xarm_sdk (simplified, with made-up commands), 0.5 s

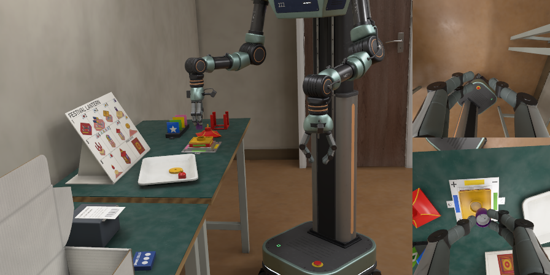R 452 -257 123, 4 2 -100, 75 66 4, 18, tips 0 -16 144, 12 18 146, -12 19 146. L 458 395 95, 1 0 -100, 68 -74 1, 26, tips 0 22 146, 12 -20 146, -12 -20 146. Base. Camera 1592 1356 583, -57 -78 -26, -80 60 -7
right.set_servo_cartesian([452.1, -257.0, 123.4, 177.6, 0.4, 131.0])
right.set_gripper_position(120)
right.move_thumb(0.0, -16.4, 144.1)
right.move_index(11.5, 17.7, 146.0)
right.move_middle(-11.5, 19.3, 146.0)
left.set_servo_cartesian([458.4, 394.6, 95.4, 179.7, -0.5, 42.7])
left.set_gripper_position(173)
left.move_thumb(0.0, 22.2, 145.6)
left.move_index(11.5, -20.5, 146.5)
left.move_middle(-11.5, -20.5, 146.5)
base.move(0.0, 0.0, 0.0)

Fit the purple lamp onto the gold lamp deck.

right.set_servo_cartesian([454.1, -257.2, 122.2, 177.8, 0.2, 131.0])
right.set_gripper_position(20)
right.move_thumb(0.0, 15.1, 125.4)
right.move_index(11.5, -9.2, 133.0)
right.move_middle(-11.5, -8.7, 133.1)
left.set_servo_cartesian([460.3, 394.6, 94.3, 179.9, -0.3, 42.7])
left.set_gripper_position(176)
left.move_thumb(0.0, 22.5, 145.6)
left.move_index(11.5, -20.8, 146.6)
left.move_middle(-11.5, -20.8, 146.6)
base.move(1.3, -0.1, 0.0)
